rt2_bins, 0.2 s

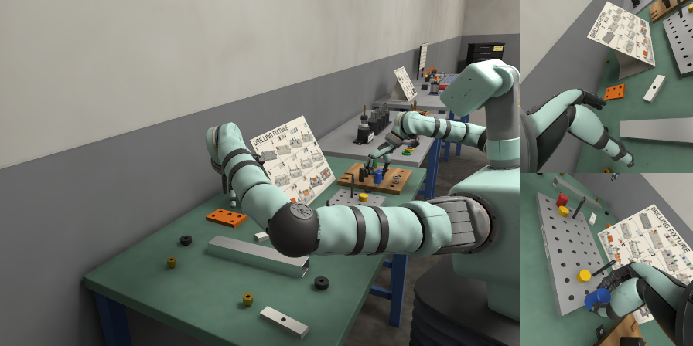R 514 -210 109, 0 -1 -100, 64 77 -1, 22, tips 13 21 104, 21 54 106, 5 55 105. L 569 392 194, 0 0 -100, -87 50 0, 81, tips 13 10 103, 18 -89 104, 3 -90 105. Base. Camera -171 914 589, 72 -61 -34, -66 -75 -4

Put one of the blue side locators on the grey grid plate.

0 113 161 122 128 127 124 233 128 128 128 128 128 128 128 128 128 128 128 128 128 128 128 0 128 128 128 128 128 128 128 128 128 128 128 128
